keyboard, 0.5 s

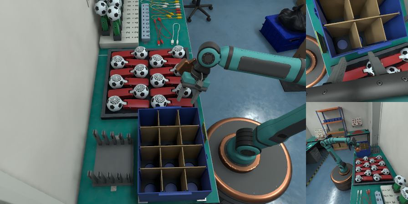R 142 805 548, -31 89 -33, -95 -32 2, 54. Base. Camera 1014, 0 83 55, 100 0 0

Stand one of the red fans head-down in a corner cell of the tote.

> d53 f51 w56 k12 e38
